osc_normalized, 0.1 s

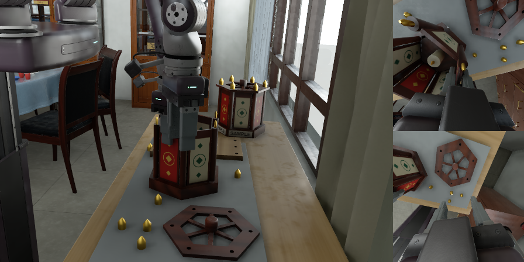R 432 -282 234, 1 0 -100, 44 -90 0, 58. L 387 -85 159, 1 0 -100, -49 -87 0, 18. Base. Camera 497 -927 471, -5 94 -32, 100 7 4

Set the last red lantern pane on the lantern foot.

[0.000, 0.000, 0.000, 0.000, 0.000, 0.000, -0.23, 0.001, 0.015, 0.101, -0.003, 0.005, 0.000, 0.61, 0.000, 0.000, 0.000]
